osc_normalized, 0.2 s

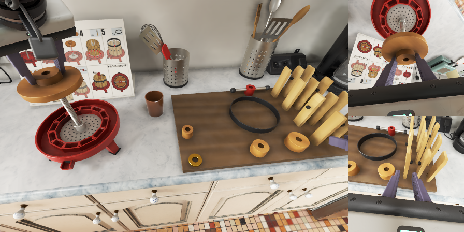R 408 -455 92, 78 10 -61, 12 -99 -1, 34. L 470 295 260, 37 46 -81, -77 64 1, 52. Base. Head 1 46. Camera 150 1 456, 69 1 -72, 1 -100 0

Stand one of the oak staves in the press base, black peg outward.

[0.118, 0.013, -0.065, 0.000, 0.000, 0.000, 0.47, 0.001, -0.001, -0.227, 0.000, 0.000, 0.000, 0.34, 0.000, 0.000, 0.000, 0.000, 0.000]
